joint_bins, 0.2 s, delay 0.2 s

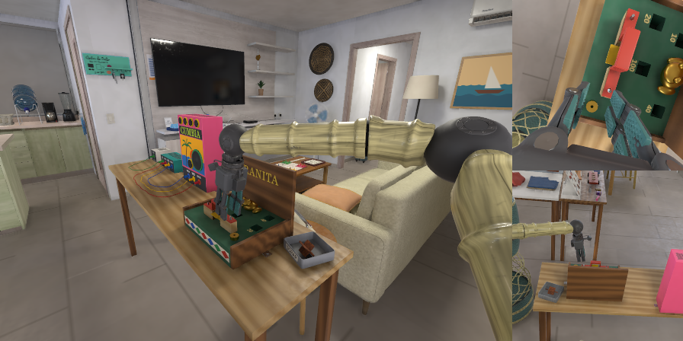R joints 125 28 66 91 116 75 25, 809 -44 95, 17 10 -98, 51 -86 -1, 39. Torso joints 405. Base. Camera 142 -16 433, 94 -16 -30, -17 -99 0

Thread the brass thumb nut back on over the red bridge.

126 126 125 129 130 133 128 89 128 128 128 128
